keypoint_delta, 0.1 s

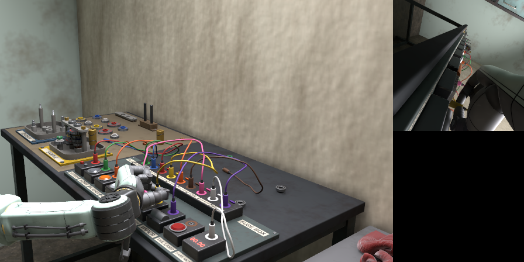R -80 404 931, 67 18 72, -71 -12 69, 0, tips 21 43 128, 25 67 131, 8 54 76, -13 52 67. Base. Camera 476, 1 27 96, 100 -2 0

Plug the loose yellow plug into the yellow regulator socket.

R500504500500500500500500500t502512494i503487493m500501498r499500498 B500500500
